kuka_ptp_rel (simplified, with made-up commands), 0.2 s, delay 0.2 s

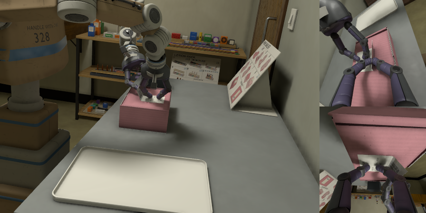R joints 106 9 -113 66 -46 35 -24, 491 -26 873, -3 51 -86, -100 -8 -1, 13, tips 0 -15 145, 0 15 146. L joints 98 31 -112 118 -18 -22 152, 432 1 886, 40 -71 -58, -86 -8 -50, 0, tips 0 5 146, 0 -7 146. Torso joints 406. Base. Camera 641 -1088 1212, -11 94 -33, 98 15 10

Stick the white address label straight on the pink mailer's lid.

R: PTP_REL {A1 0.03, A2 0.08, A3 0.07, A4 0.20, A5 -0.02, A6 -0.13, A7 0.06}
R: GRIP(11.4)
R: SET_thumb({thumb_x 0.0, thumb_y -10.1, thumb_z 4.2})
R: SET_index({index_x 0.0, index_y 13.3, index_z 5.7})
L: PTP_REL {A1 0.02, A2 0.03, A3 0.00, A4 0.12, A5 -0.01, A6 -0.10, A7 0.02}
L: GRIP(3.1)
L: SET_thumb({thumb_x 0.0, thumb_y 4.3, thumb_z 0.4})
L: SET_index({index_x 0.0, index_y -4.9, index_z 0.6})
